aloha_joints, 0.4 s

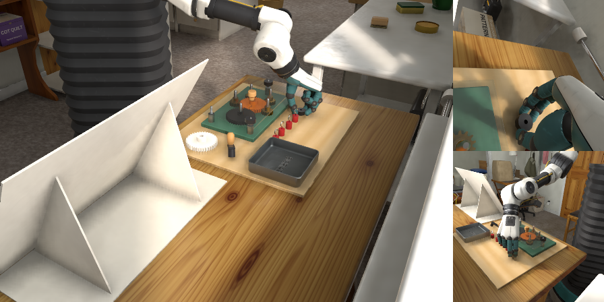R joints 30 26 46 49 -50 -46, 536 -443 23, 0 0 -100, 96 27 0, 17, tips 15 31 124, 24 64 125, 6 61 125, -10 43 56, -22 42 51. Torso joints 417. Base. Camera 305 -1421 550, 3 83 -56, 100 -3 1
[0.532, 0.461, 0.797, 0.857, -0.880, -0.802, 0.17, 0.015, 0.031, 0.124, 0.024, 0.064, 0.125, 0.006, 0.061, 0.125, -0.010, 0.043, 0.056, -0.022, 0.042, 0.051, 0.417, 0.000, 0.000, 0.000]

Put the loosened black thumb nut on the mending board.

[0.524, 0.464, 0.811, 0.857, -0.884, -0.795, 0.03, 0.017, 0.037, 0.122, 0.023, 0.057, 0.123, 0.006, 0.061, 0.125, -0.010, 0.042, 0.056, -0.021, 0.041, 0.051, 0.417, 0.000, 0.000, 0.000]
